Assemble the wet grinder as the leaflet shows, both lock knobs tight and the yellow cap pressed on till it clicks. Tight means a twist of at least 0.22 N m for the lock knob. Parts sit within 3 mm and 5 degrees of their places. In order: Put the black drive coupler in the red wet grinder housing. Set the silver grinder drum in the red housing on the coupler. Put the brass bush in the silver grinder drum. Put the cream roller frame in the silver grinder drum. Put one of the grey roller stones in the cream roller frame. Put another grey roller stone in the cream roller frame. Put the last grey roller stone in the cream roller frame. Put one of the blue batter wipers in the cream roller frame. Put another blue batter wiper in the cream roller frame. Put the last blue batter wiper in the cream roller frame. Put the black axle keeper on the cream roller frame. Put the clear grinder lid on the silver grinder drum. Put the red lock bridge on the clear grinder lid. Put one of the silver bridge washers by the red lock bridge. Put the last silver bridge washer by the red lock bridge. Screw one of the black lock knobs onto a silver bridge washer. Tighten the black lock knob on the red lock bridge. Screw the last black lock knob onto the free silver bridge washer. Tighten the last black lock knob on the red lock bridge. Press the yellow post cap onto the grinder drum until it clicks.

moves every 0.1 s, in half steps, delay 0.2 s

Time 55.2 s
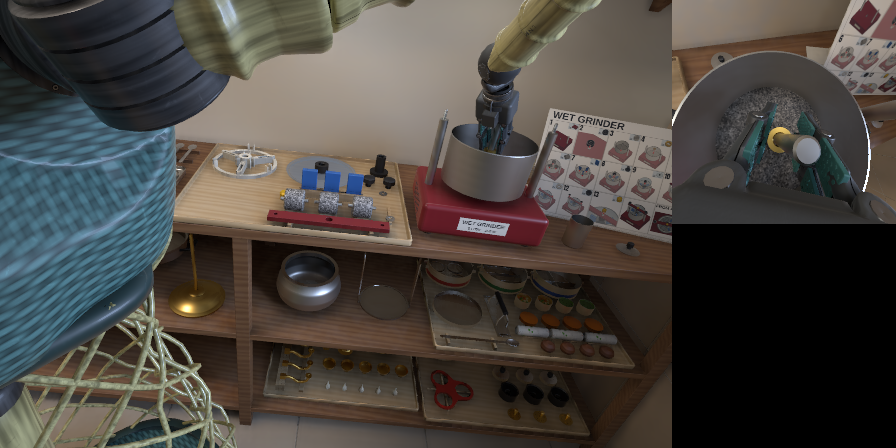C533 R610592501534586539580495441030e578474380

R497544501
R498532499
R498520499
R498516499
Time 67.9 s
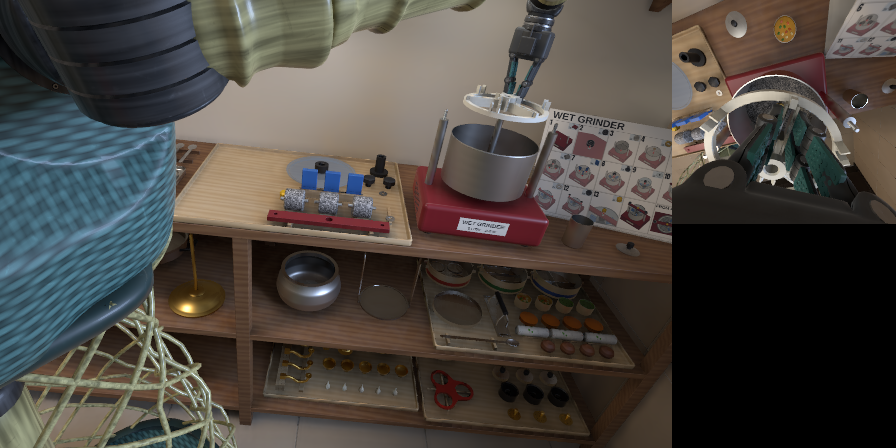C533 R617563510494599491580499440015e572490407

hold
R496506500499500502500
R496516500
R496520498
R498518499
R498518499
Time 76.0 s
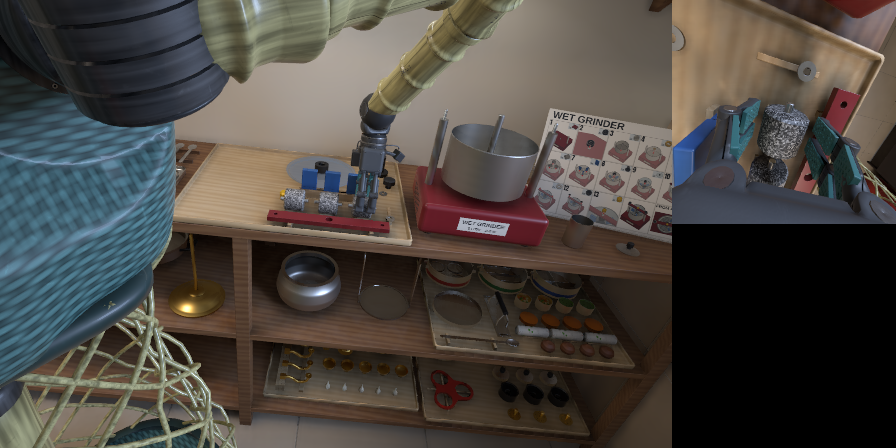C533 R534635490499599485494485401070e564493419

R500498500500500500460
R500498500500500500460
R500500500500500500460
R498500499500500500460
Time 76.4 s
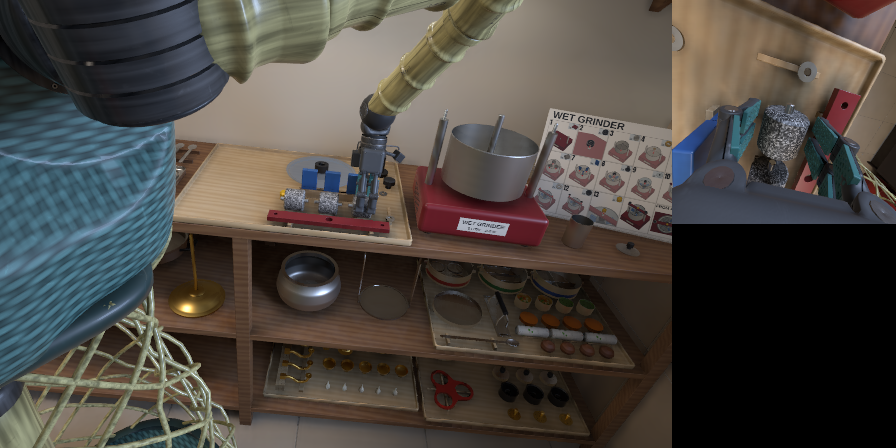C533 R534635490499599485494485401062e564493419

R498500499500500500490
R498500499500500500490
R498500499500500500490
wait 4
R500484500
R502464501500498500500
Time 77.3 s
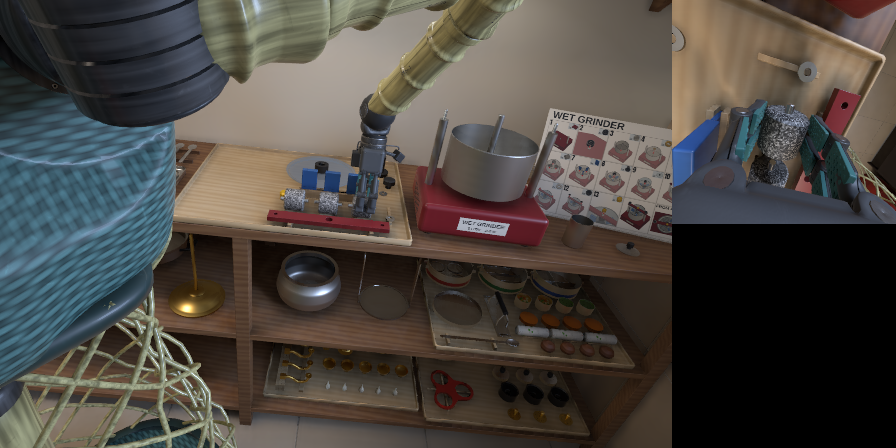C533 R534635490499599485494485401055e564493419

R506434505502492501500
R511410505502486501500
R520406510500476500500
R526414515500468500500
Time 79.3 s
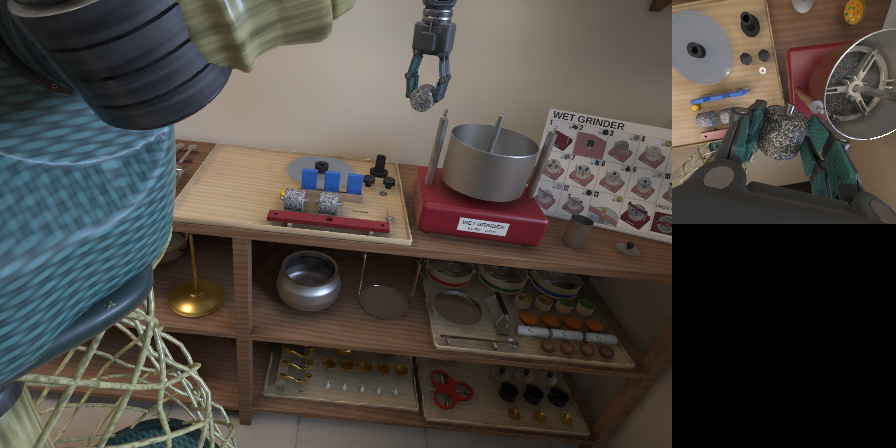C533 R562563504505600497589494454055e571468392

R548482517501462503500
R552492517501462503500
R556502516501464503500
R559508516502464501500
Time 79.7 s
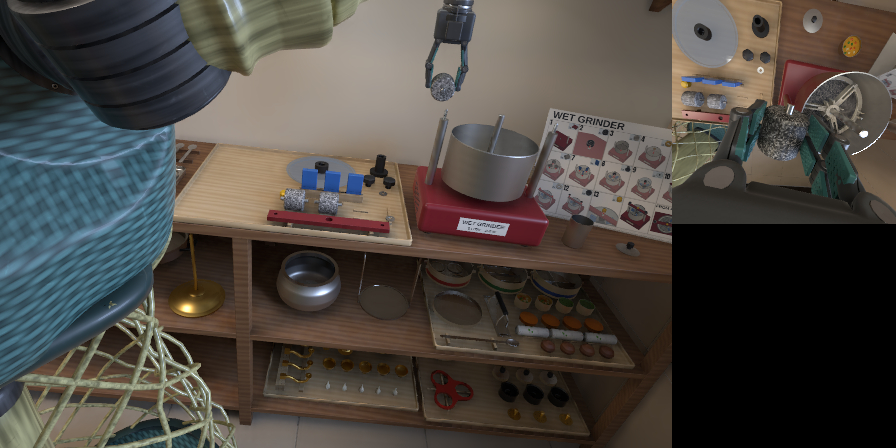C533 R573558507504600499598496482055e573471391

R562520515499462502500
R564528516499462502500
R565542516501462503500
R564552516502464501500
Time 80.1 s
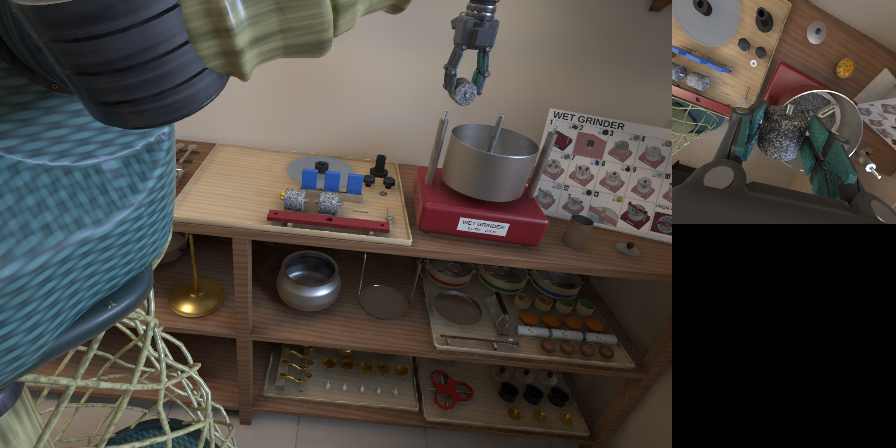C533 R586561510501600499599499511055e575478393

R554568513500470500500
R539580510500476500500
R523578507500484500500
R512564503501492498500
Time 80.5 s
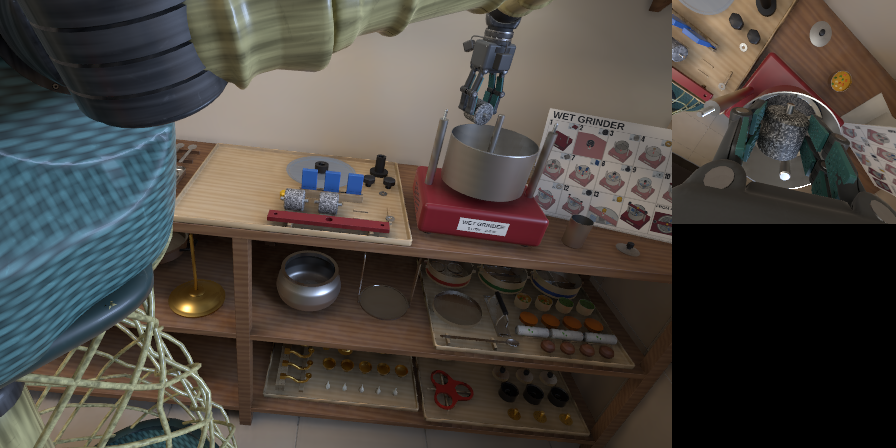C533 R599575513500600499594501535055e576489398

R503546499
R498532499
R498520499
R497512501
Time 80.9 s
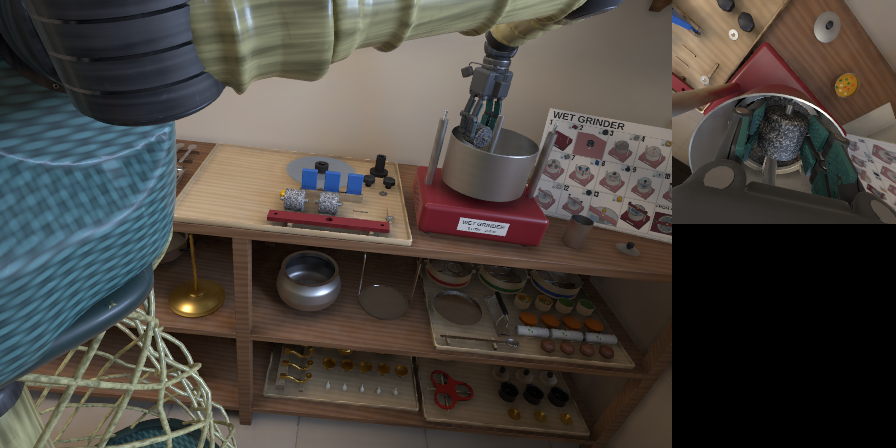C533 R602588513500600500592500540055e576498401

R497506501
R498504499
hold
hold
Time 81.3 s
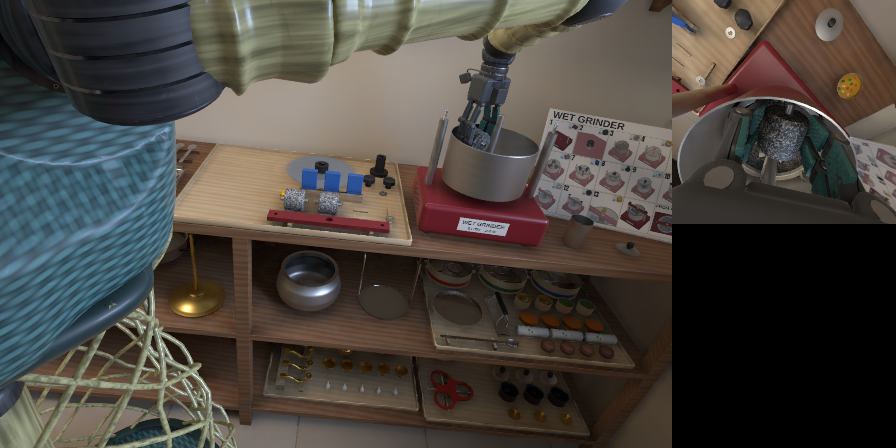C533 R602591514500600500592500540055e577500401

hold
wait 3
R496510500500498500500
R496522500
R496528498500498500500
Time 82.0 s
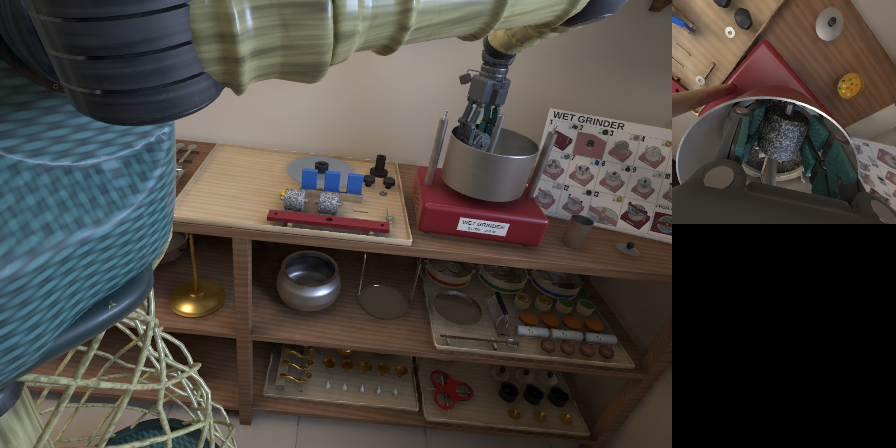C533 R602592514500600500592500540055e577500401

R498524499
R496522498
R498520499
R498518499
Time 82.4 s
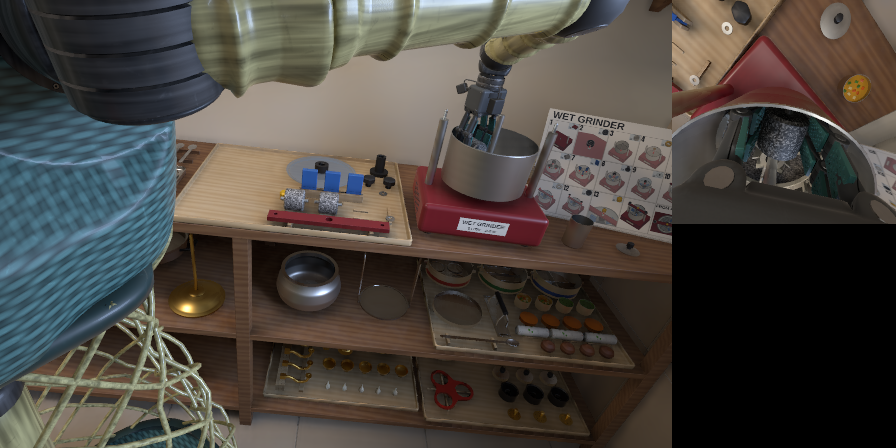C533 R602598513500600500591500541055e577503402

R500516500
R500512500500502500500
R500508500
R500504500
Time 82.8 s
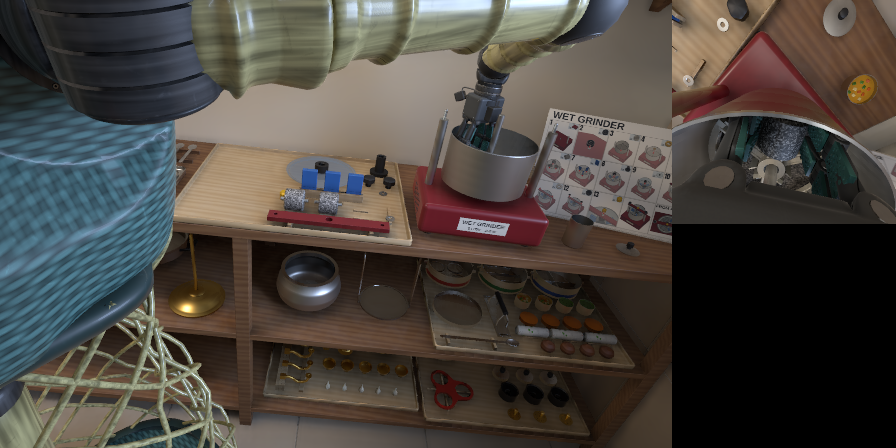C533 R602603513500600500591500541055e577506402

R500502500
hold
hold
R500502500500500500510
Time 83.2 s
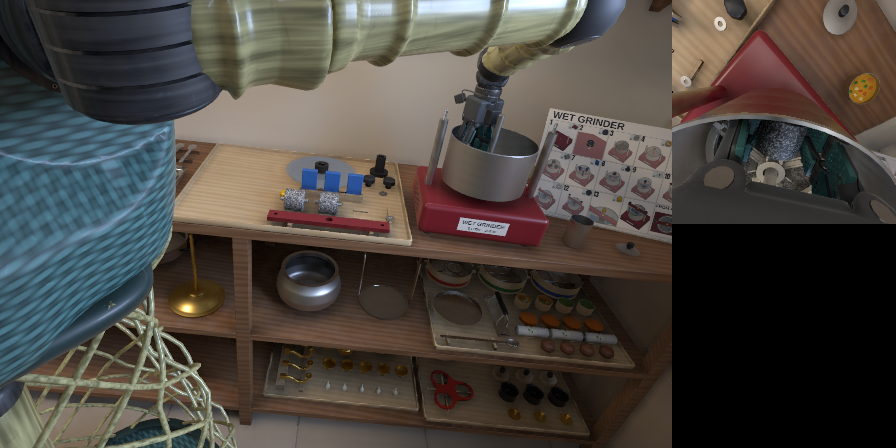C533 R602604513500600500592500540055e577507403

R500502500500500500505
hold
hold
R497490501
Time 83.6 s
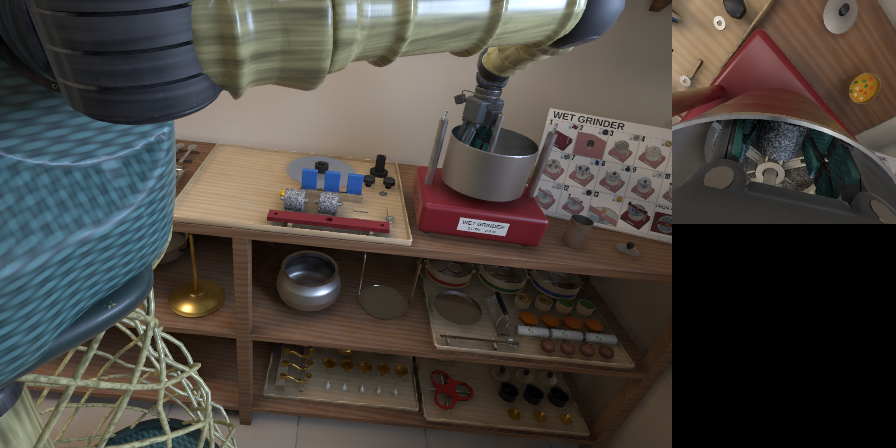C533 R602604513500600500592500540060e577507403

R500476500
R500452500
R500424500
R492406498500498500500
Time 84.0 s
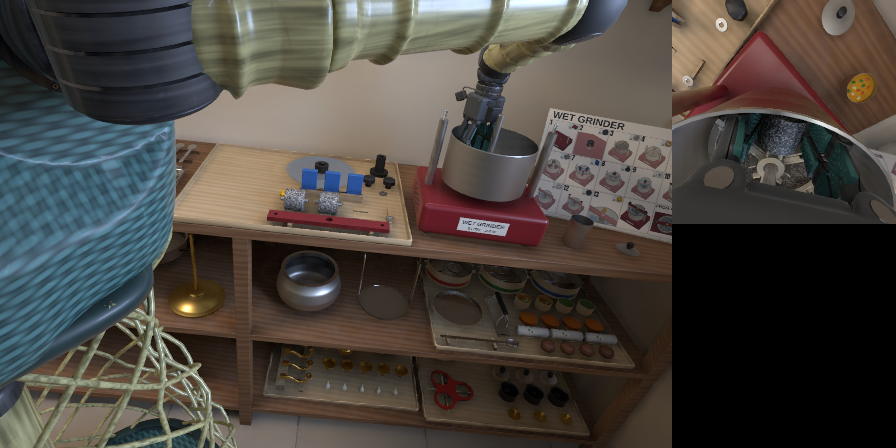C533 R602601513500600500592500540060e577506402

R482400496499496502500
R468402493499490502500
R452408490499484502500
R436418484496478503505
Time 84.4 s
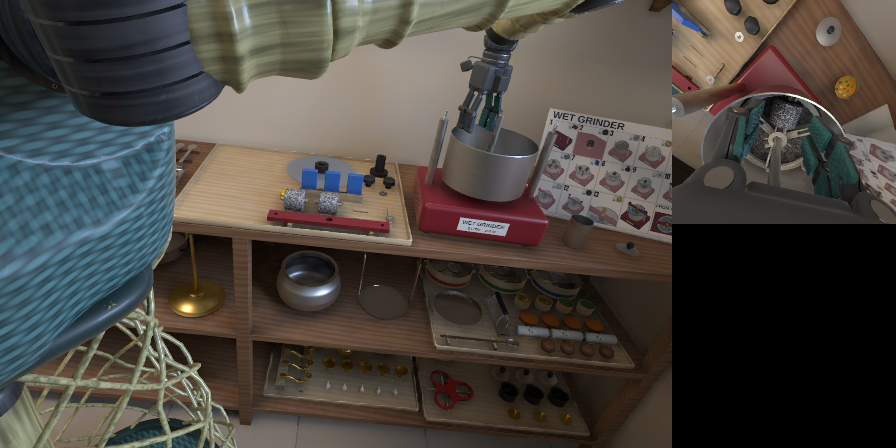C533 R600581513500600500591500542060e577496399

R423430480496474503500
R410450478496470505500
R402472477496466505500
R400500476496466505500
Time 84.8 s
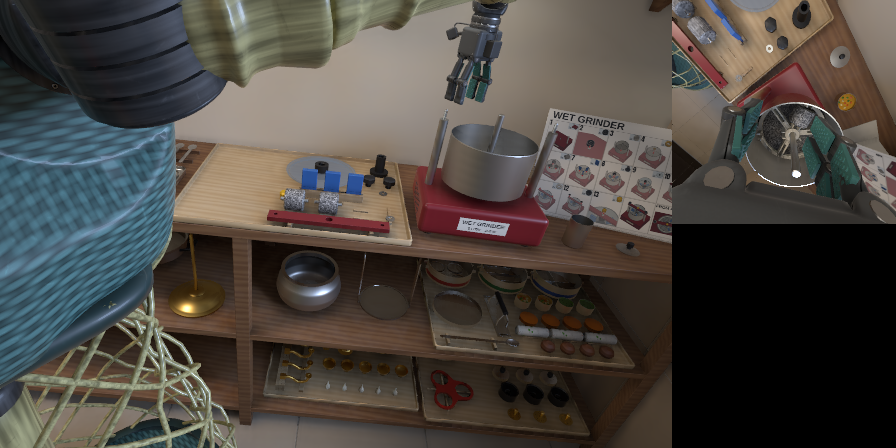C533 R585564509499600499582502558065e577485393

R405530476496468505500
R410550478496468505500
R414562480496470505500
R417566479496472505505
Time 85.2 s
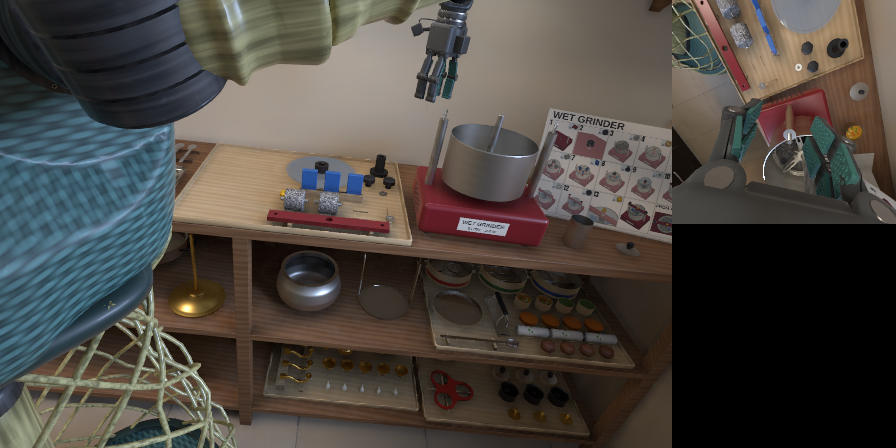C533 R564566504497600496565505576065e577482390

R417568479496472505500
R417566479498472504500
R417566479496472503500
R418564480496472503500
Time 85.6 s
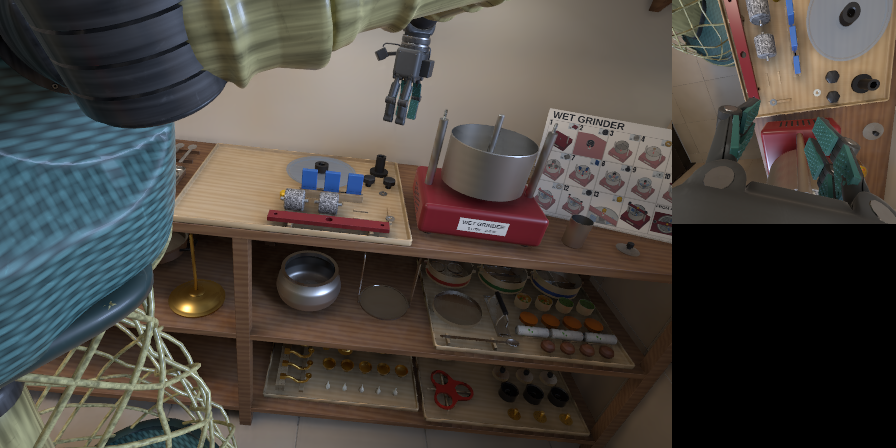C533 R546581500496600492547509588070e577486393

R418564480496472503500
R418564480496472503500
R418564480497472501500
R423566480497474501500
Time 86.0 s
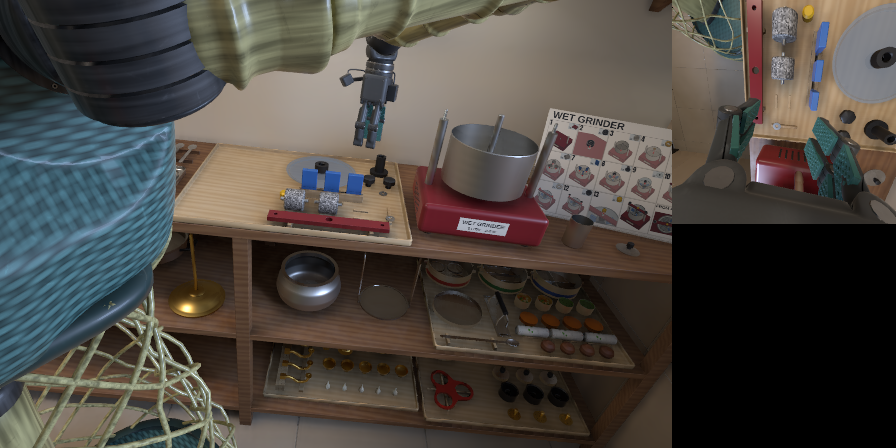C533 R528595496497599489527512596070e576492400

R433570483497478501500
R450568489497482501500
R468562493499488502500
R482550496
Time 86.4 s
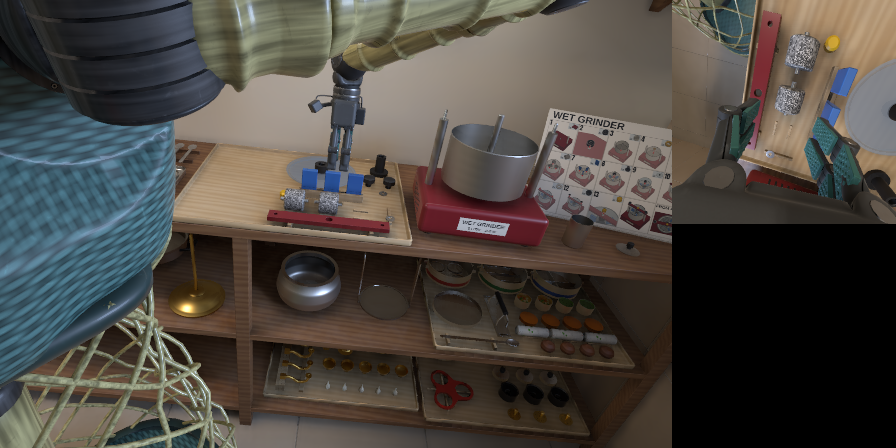C533 R513610492499599486509514599070e572498409

R491538496500498500500
R496526498
R497518501
R499510502
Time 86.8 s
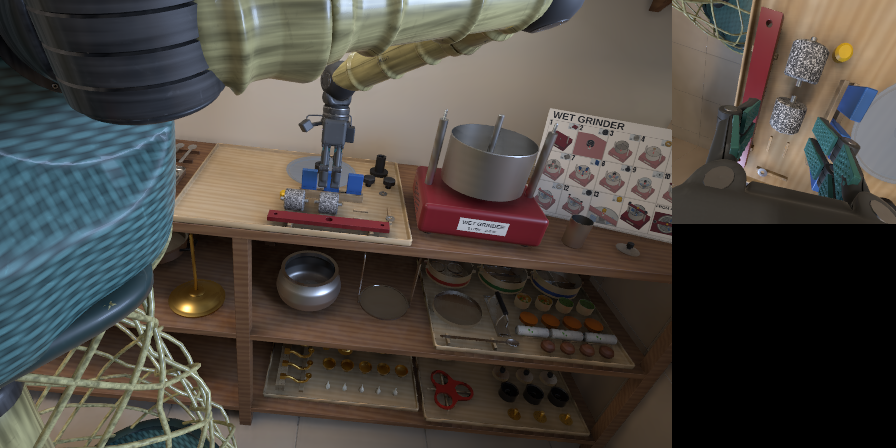C533 R509621491499599485504515599070e570504414

R500506500e504514497
R501504498e504512495
Re500502500
hold
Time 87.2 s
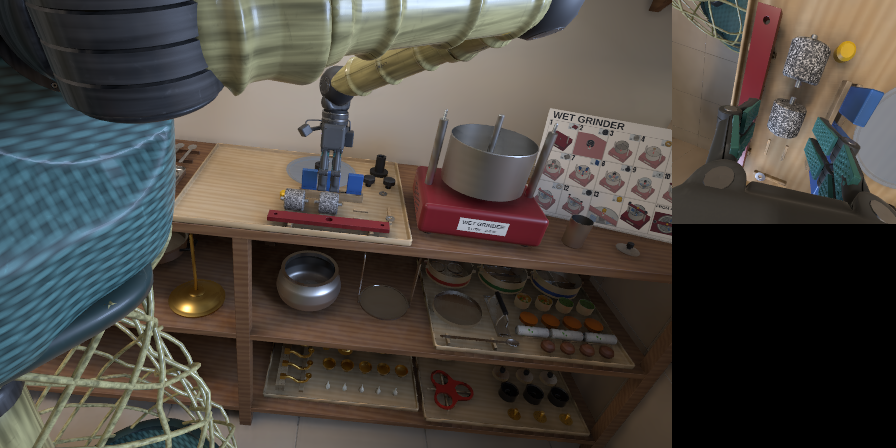C533 R509623491499599485504515599070e570507414

hold
hold
hold
R497512501
R495526502500502500500
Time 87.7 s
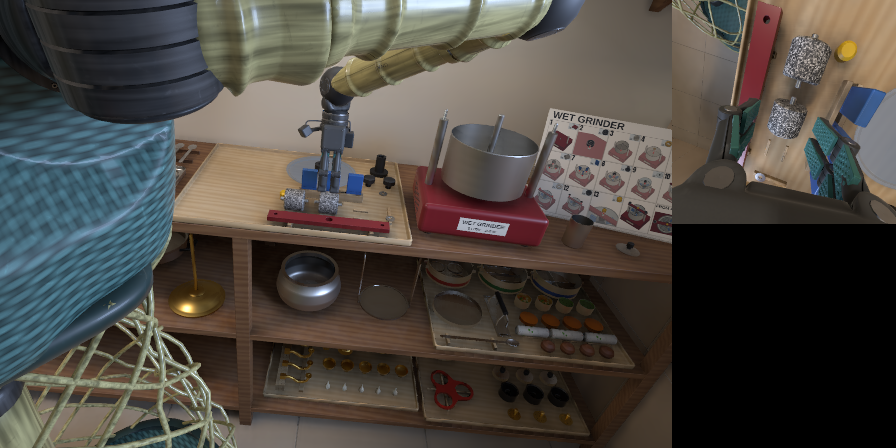C533 R509623491500599486504514599070e570507414

R496536500
R500536500
R500532500
R498524499
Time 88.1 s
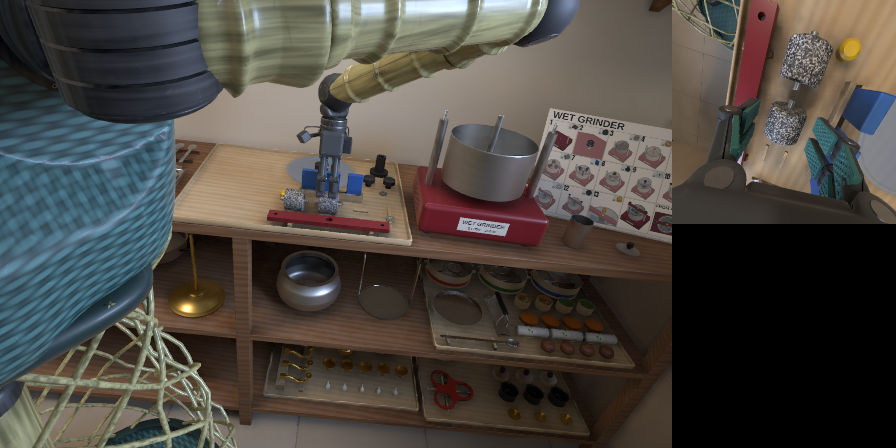C533 R509628491499599485505515599070e569510416

R500516500
R500512500500500500500
R500508500
R500506500
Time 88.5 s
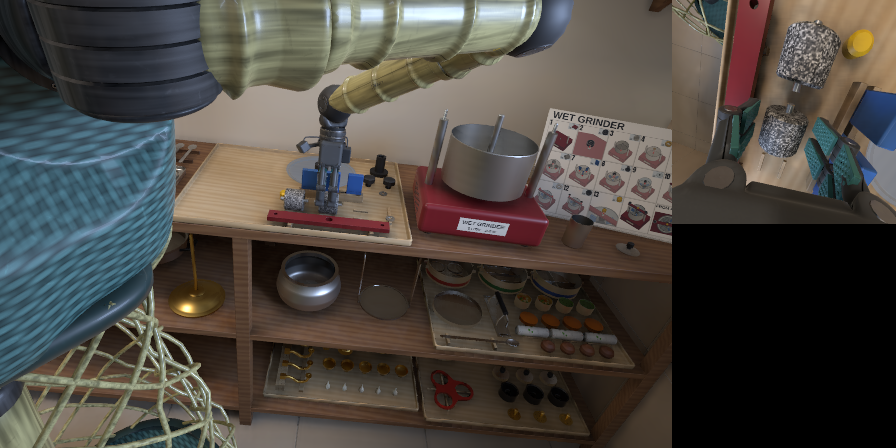C533 R509634491499599485505515599070e569514417

hold
R497500501
R497498501500500500460
R498498499500500500460
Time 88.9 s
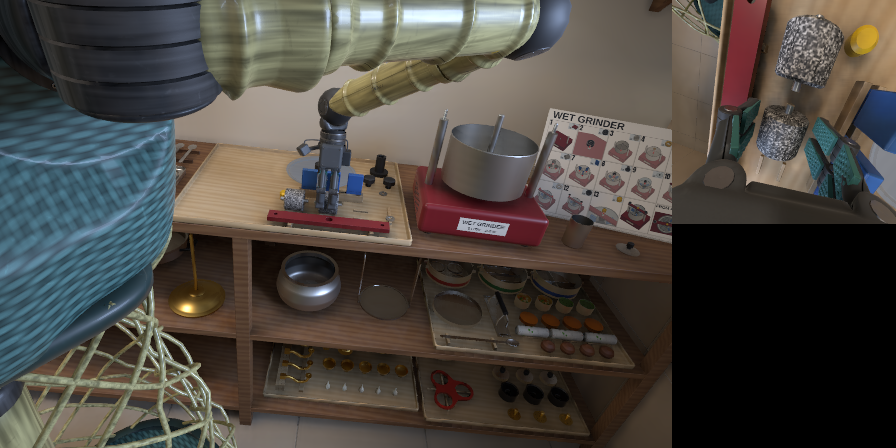C533 R509635491499599485505515599070e569514417

R500500500500500500460
R500500500500500500460
R500500500500500500490
R500500500500500500490
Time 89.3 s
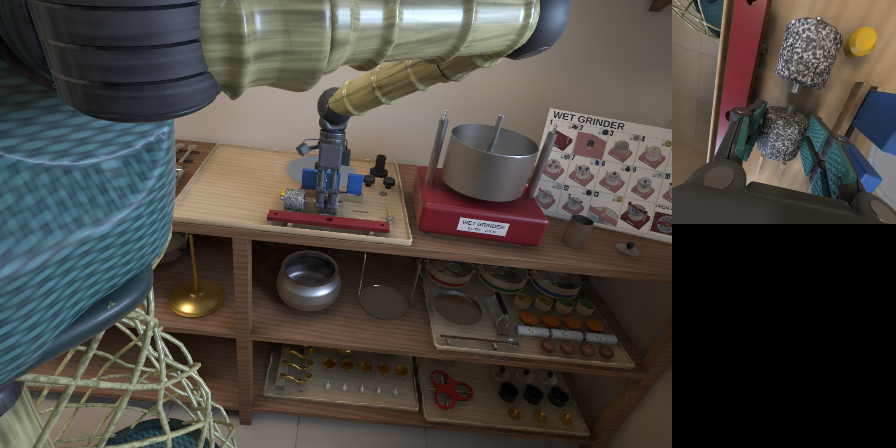C533 R509635491499599485505515599054e569514417

R500500500500500500490
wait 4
R500486500
R504468500
R512440497500496500500
R526418493500490500500
R544414488502484501500
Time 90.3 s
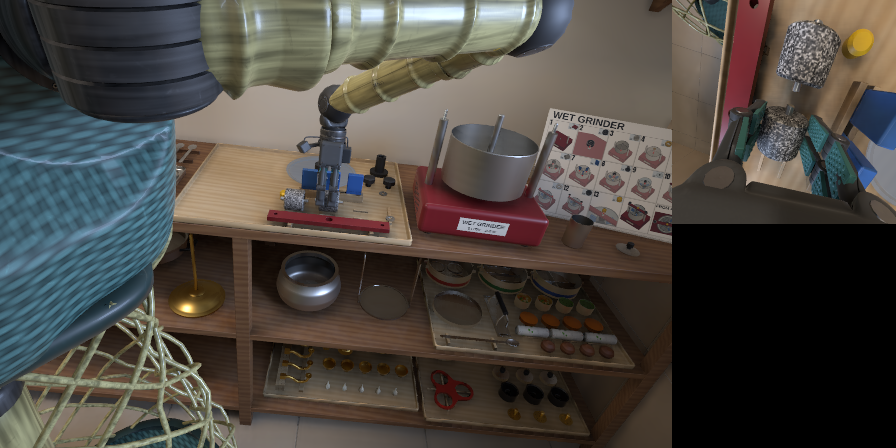C533 R509632491499599485505515599055e569512416

R559420484503480499500
R571426481503476499500
R577430480504474502500e532468426
R578432478504474502500e531474424
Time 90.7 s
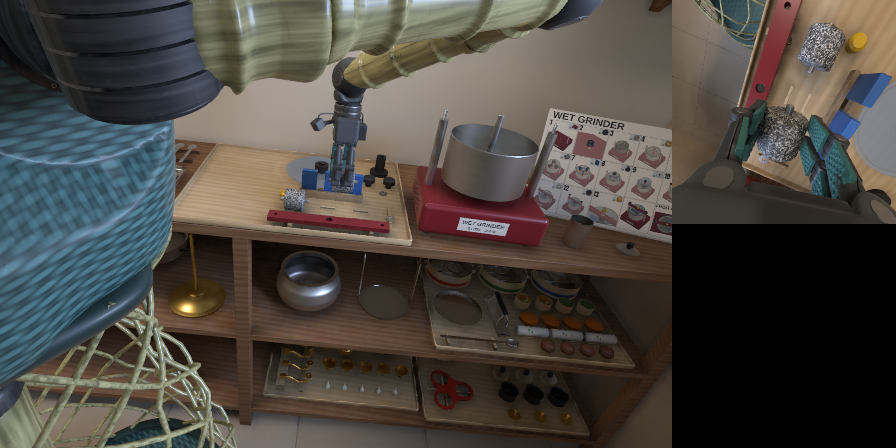C533 R518615489501599487494513599055e574501407

R578432478503474499500
R577432480503474499500
R577432480504474502500
R579434481504474502500
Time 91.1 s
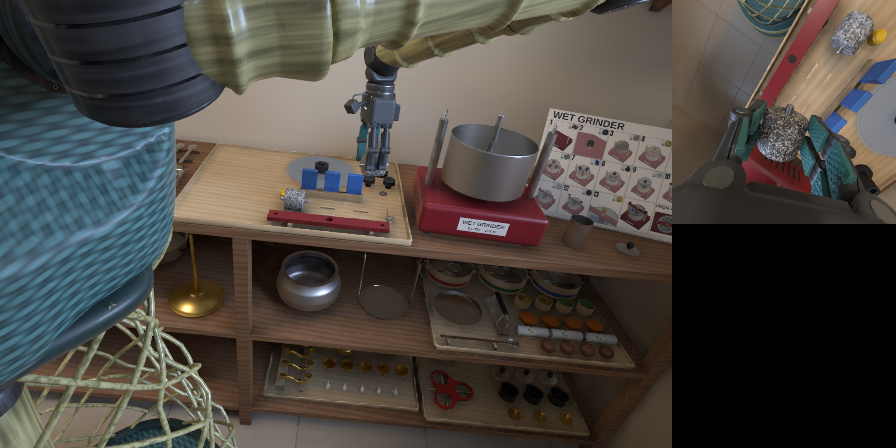C533 R535600484502600490474510596055e580494390

R581436484503472499500
R582440491503472499500
R587444496504474502500
R590450502504474502500
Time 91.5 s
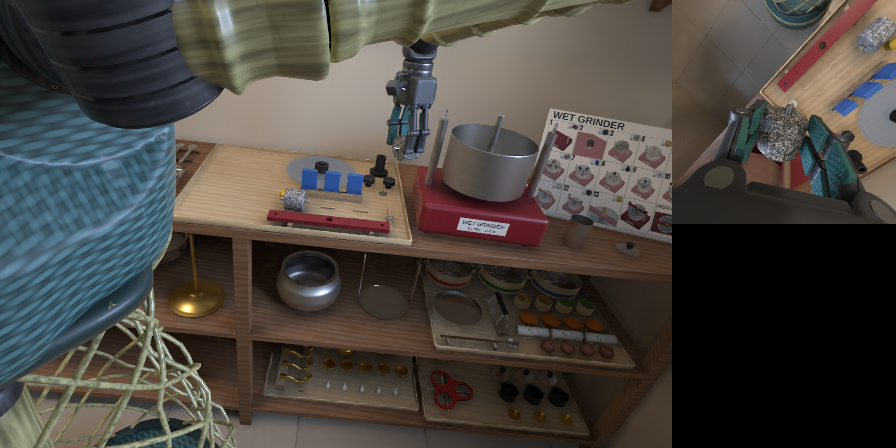C533 R552586479503600494455507589055e584489375

R593458510504472502500
R594466517504472502500
R596472522502472501500
R592486525502474501500
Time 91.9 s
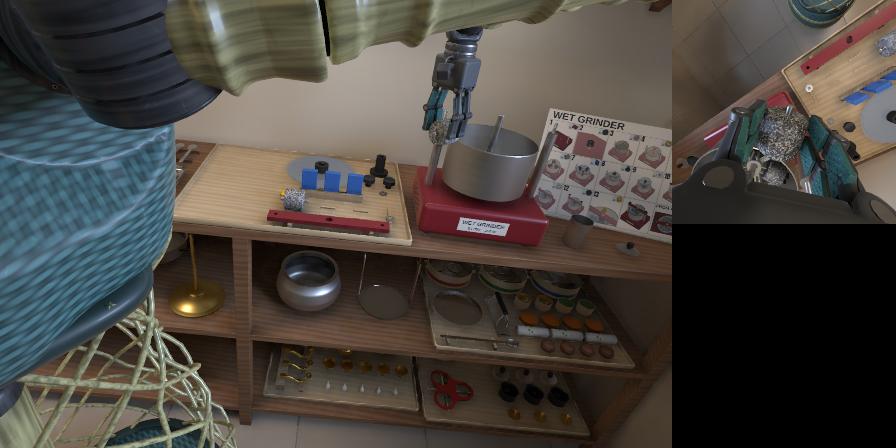C533 R572576479501600497437503578055e586488366

R583504525504476500500
R564532520503482499500e505536518
R541556516503488499500e505540518
R520564510
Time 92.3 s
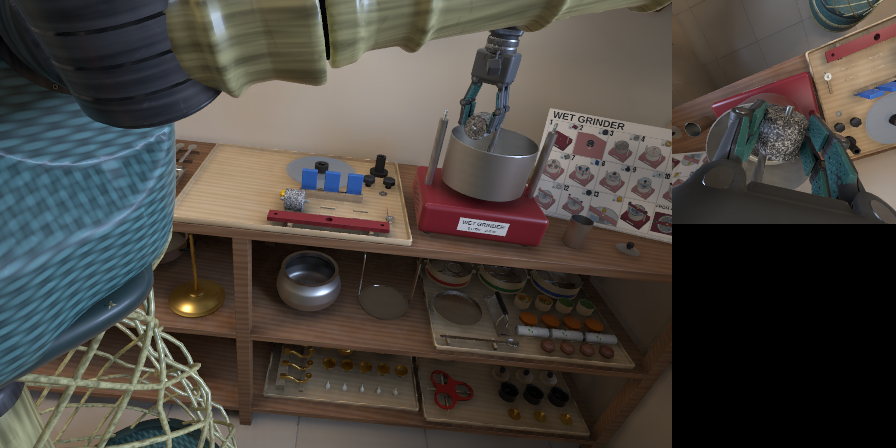C533 R593573484500600499423500564055e586491367

R505554503501498498500
R496540498
R494528499
R497518501
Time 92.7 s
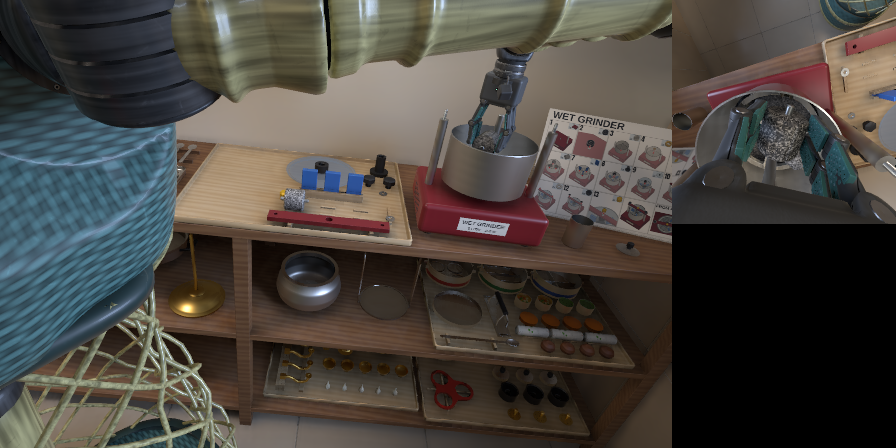C533 R599586486500600500419500559055e587498370

R497512501
R497506501
R497502501
hold
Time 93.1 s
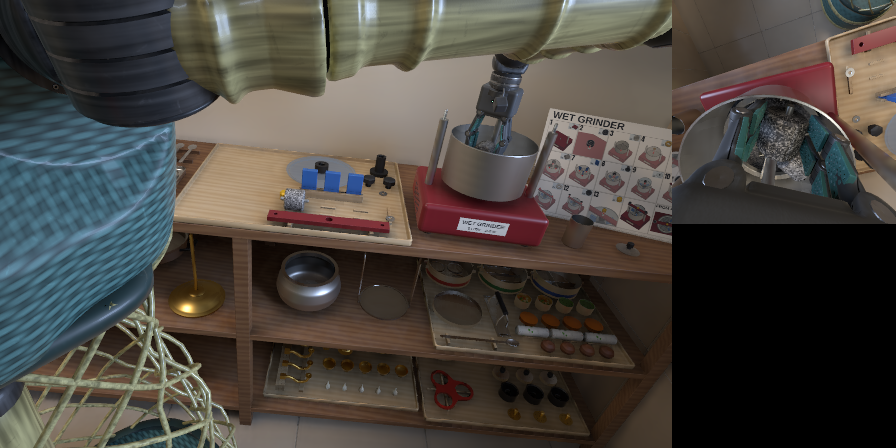C533 R599591486500600500419500559055e587501371

R498498499
hold
hold
hold
hold
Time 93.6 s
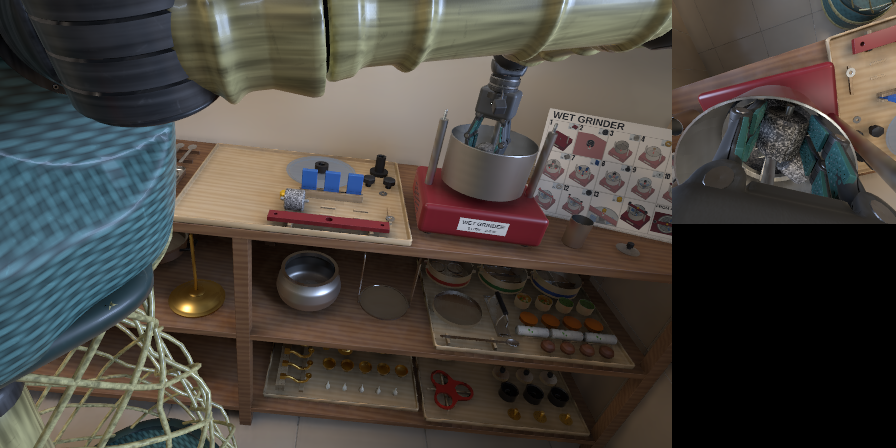C533 R599592486500600500419500559055e587501371

hold
R497496501
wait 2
R500508500500498500500
R501520498500496500500
R503526499
R502524501502498501500
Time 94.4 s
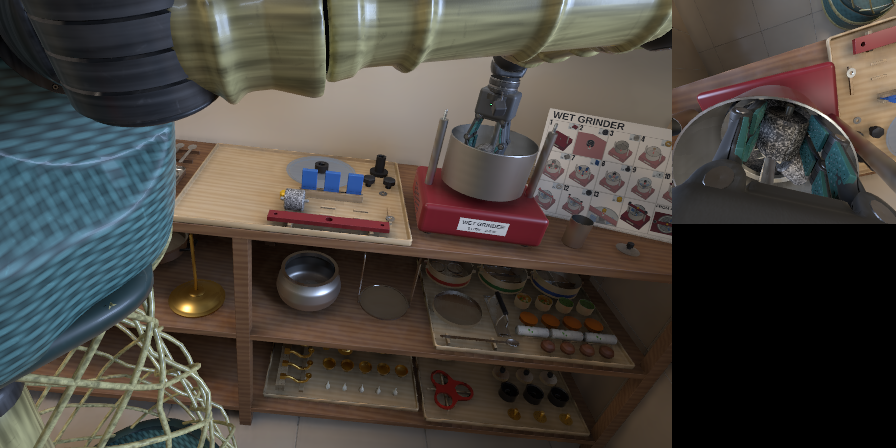C533 R599593486500600500419500559055e587501371

R500524500
R498522499
R496518500
R496516500501502498500
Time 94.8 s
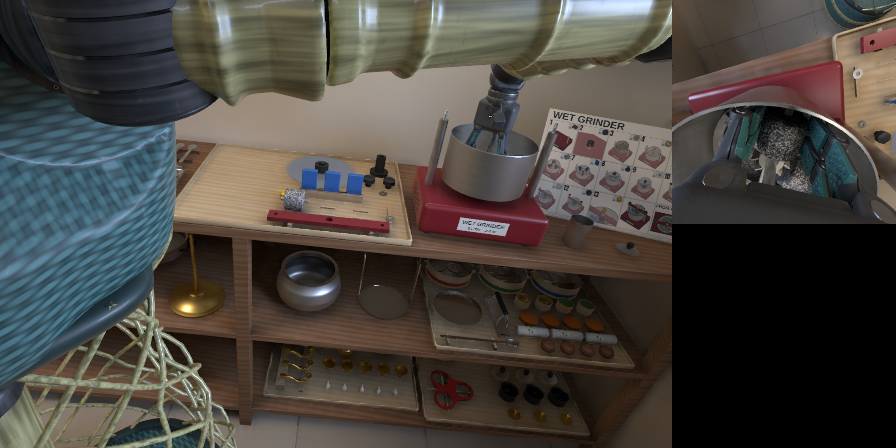C533 R600600486499600500418499557055e587504372

R496512500
R497508501500502500500
R497504501500502500500
R497502501500502500500
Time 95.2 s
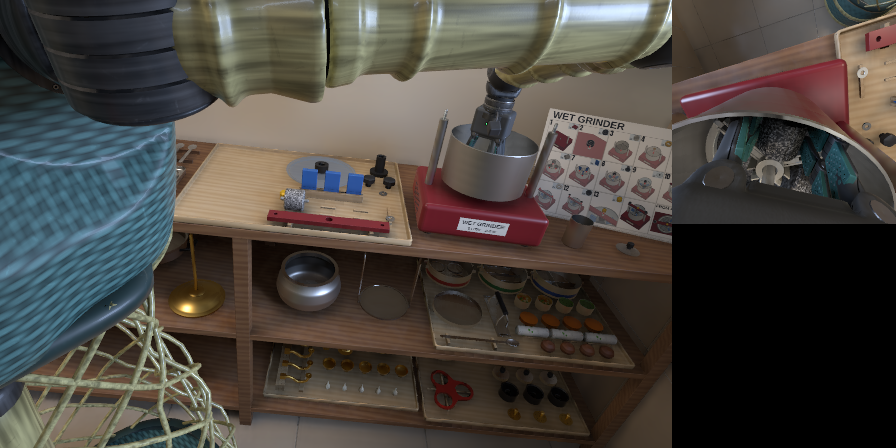C533 R599603486500600500419500558055e587506373

hold
hold
R497500501500500500510
R497500501500500500505
hold
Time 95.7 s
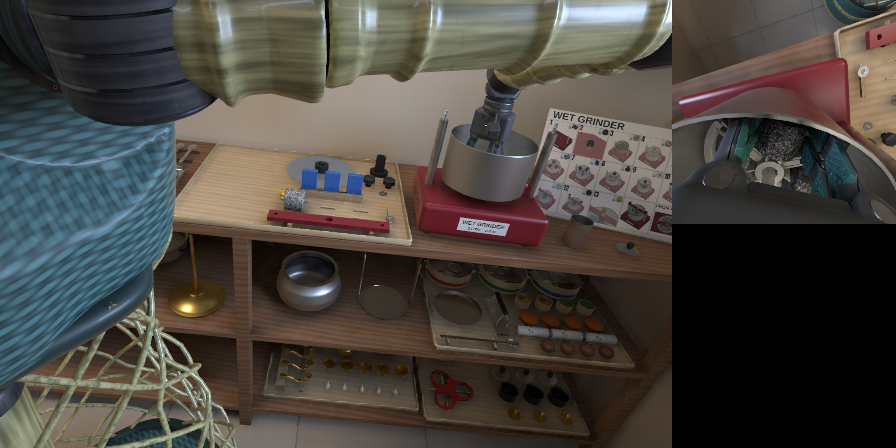C533 R599604486500600500419500559055e587507373

hold
R500492500
R500478500
R498454499
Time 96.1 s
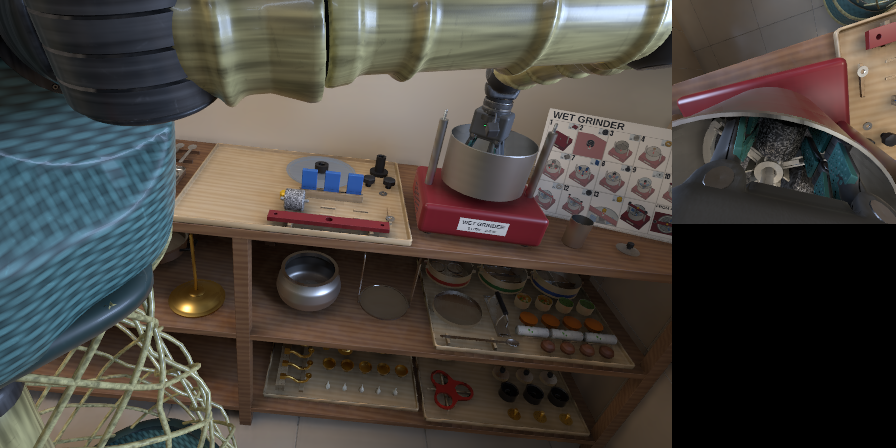C533 R599604486500600500419500559060e587507373

R498428499
R495408502498502499500
R486402502498504499500
R468404502500508500500
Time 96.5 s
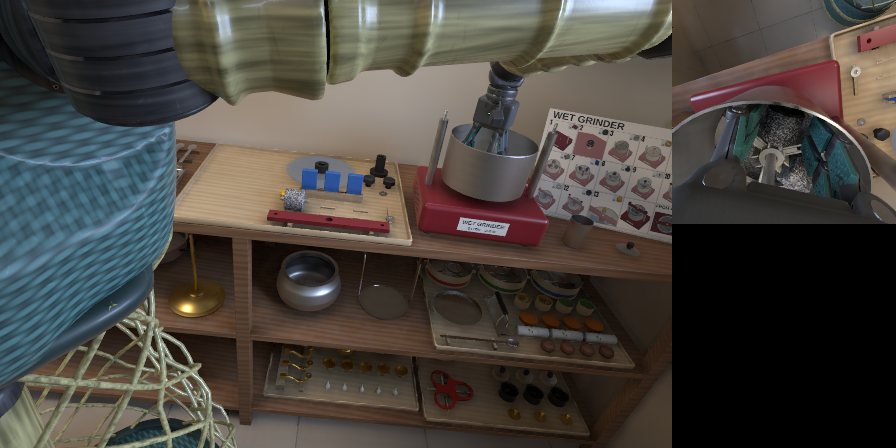C533 R599595486500600501419500559060e587502371

R447412503500512500500
R431426504498518499506
R418442504498522499500
R407462504499524497500
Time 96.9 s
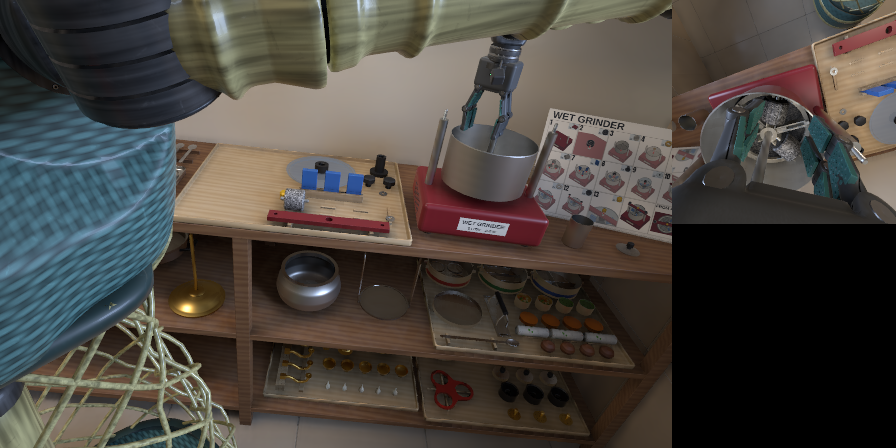C533 R592575486500600501423500564060e586492369

R400482504499526497500e491478513
R397506505498526499500
R402528505498524499500
R406544505500524500500
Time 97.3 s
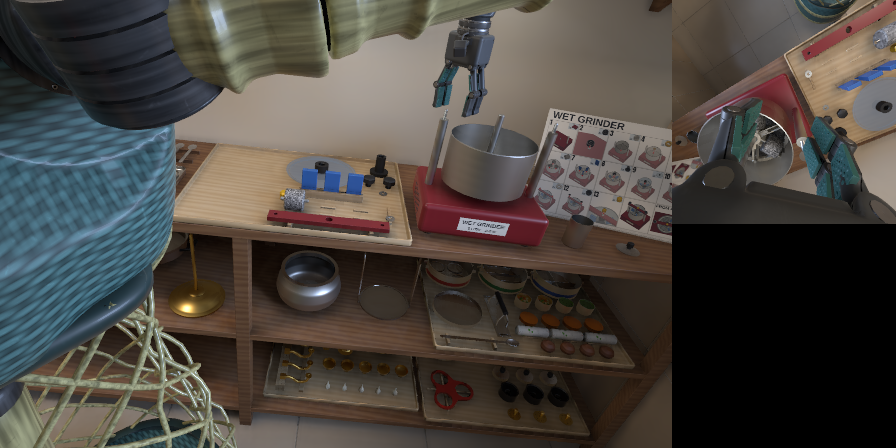C533 R573566487503600500436502577066e584485370

R406550505500524500500
R407552504500522500500
R409552504500522500500
R410552503498522499504
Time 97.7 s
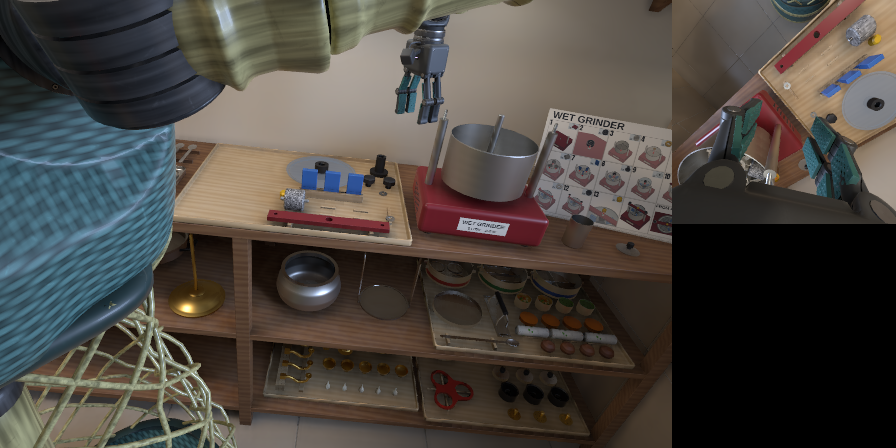C533 R552574489504600499451503587066e582484378

R410550503498522499500
R409550504498522499500
R411550505500522500500e480520559
R410552503500522500500
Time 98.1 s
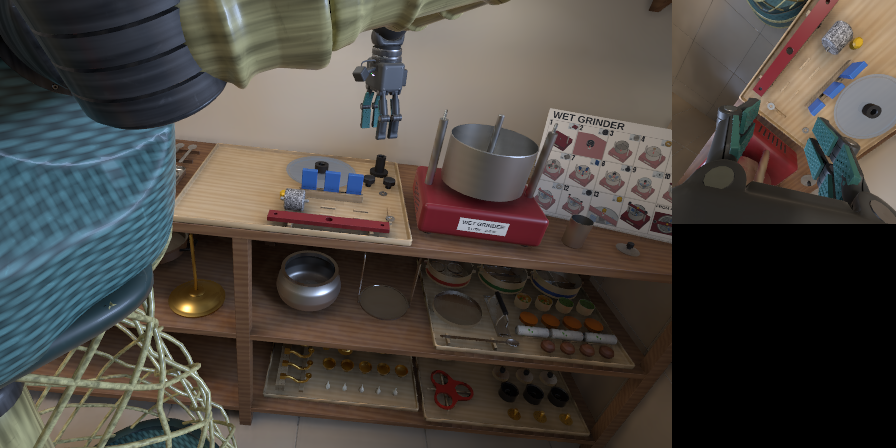C533 R532586490505600497467504594070e578485390

R410552503500522500500
R409550504498522499500
R409550504498522499500
R416554503500522500500
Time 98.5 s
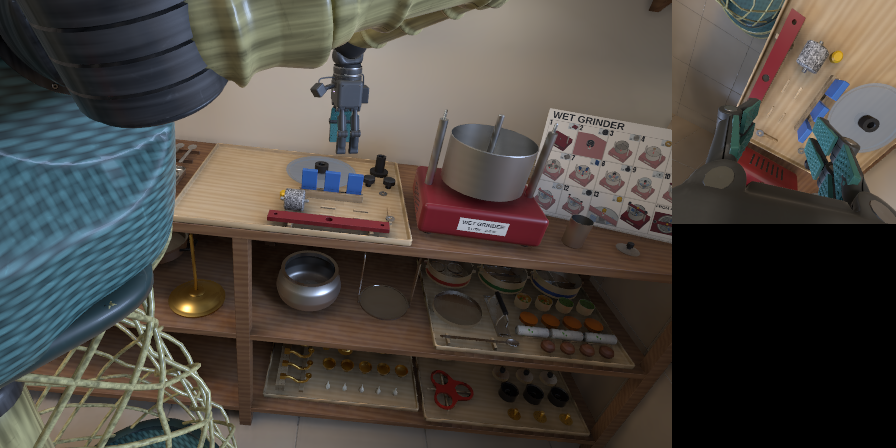C533 R513597491505600496483505598070e573489404

R428560502500518500500
R446560500500514500500
R466556501500508500500
R482546500500504500500
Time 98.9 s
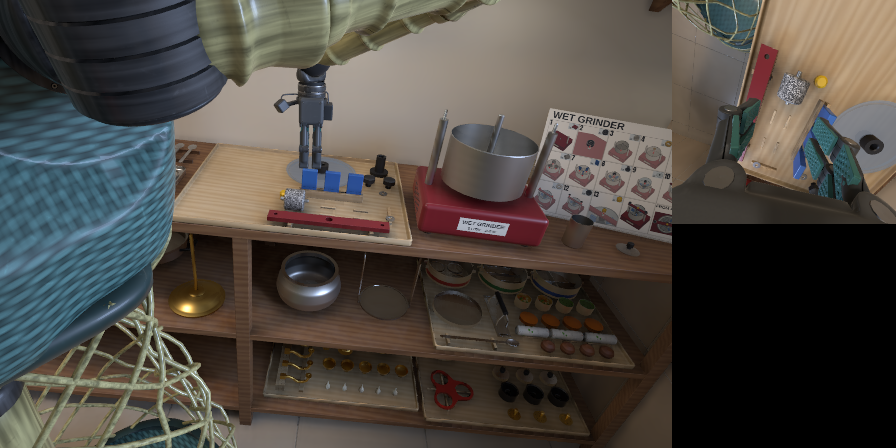C533 R495609492505600494499506600070e565494419

R491534500
R496524500e500520504
R498516499e502518501
R500510500
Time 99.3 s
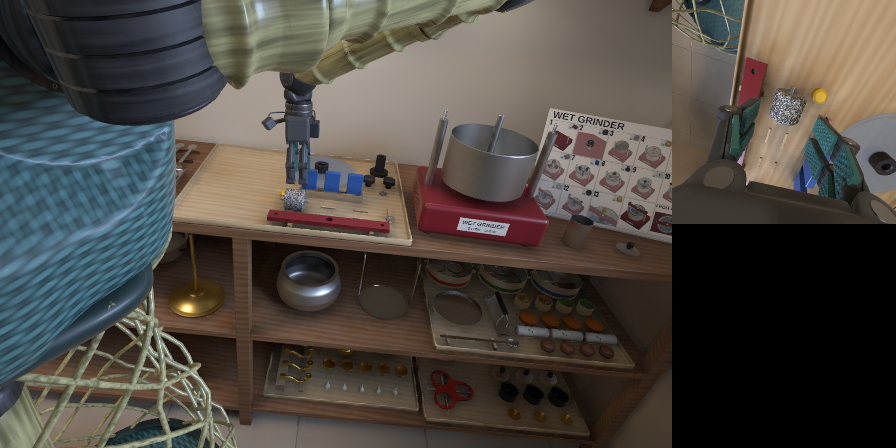C533 R490620492505600493504506600070e561501425

R499508502
hold
R500502500
hold
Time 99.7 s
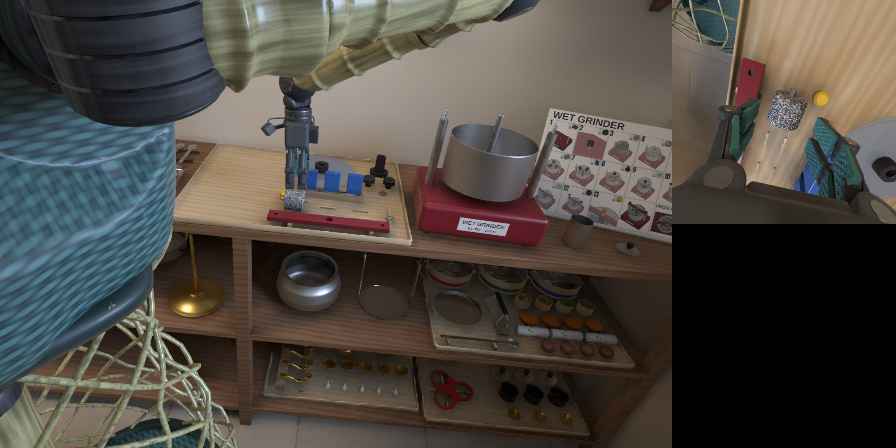C533 R489623492505600494503506600070e561503425

hold
R501500498500502500500
R498500499
R497500501500500500500
hold
